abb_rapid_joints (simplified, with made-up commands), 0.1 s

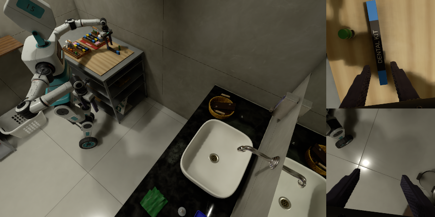R joints 76 105 -62 121 -79 100 -29, 278 -470 1033, 0 0 -100, 74 -67 0, 87. L joints 76 60 -77 67 -97 88 -49, 521 487 901, 0 1 -100, -82 -57 -1, 43. Torso joints 385. Base. Camera 516 -1318 2007, 20 56 -80, 94 -33 1
T_ROB_R: MoveAbsJ [75.9,104.7,-61.9,121.2,-79.1,100.4,-29.2], v10, fine, tool0;
T_ROB_R: g_MoveTo 86.5;
T_ROB_L: MoveAbsJ [76.2,59.6,-77.2,66.5,-97.0,87.9,-49.1], v10, fine, tool0;
T_ROB_L: g_MoveTo 42.6;
Set_torso [385.4];
Set_base [0.0,0.0,0.0];

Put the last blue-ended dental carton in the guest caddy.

T_ROB_R: MoveAbsJ [75.9,104.6,-61.8,121.2,-79.1,100.5,-29.2], v10, fine, tool0;
T_ROB_L: MoveAbsJ [75.2,59.3,-77.3,66.0,-97.1,86.8,-49.3], v40, fine, tool0;
